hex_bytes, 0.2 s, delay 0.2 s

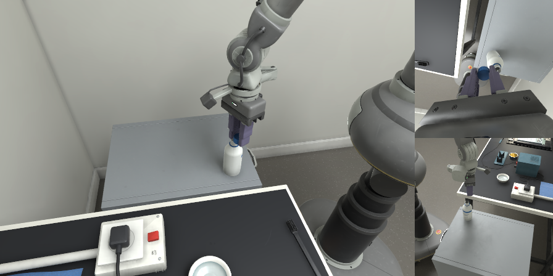R 82 431 489, 0 100 -1, -59 1 80, 26. Camera 542, 0 67 75, 100 -1 0

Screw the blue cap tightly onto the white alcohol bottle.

7A38438108137F966AFFF
